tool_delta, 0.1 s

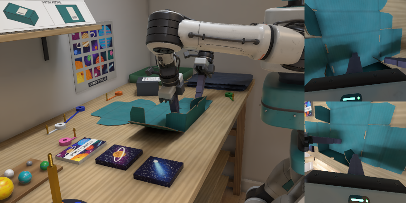R 177 367 1133, -23 87 -44, 39 50 77, 0. L 79 401 1037, 15 94 32, 42 -35 84, 0. Base. Camera 1216, -1 31 95, 100 4 0

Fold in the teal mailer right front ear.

R490482525500500500500 L496494516501498499501 B500500500
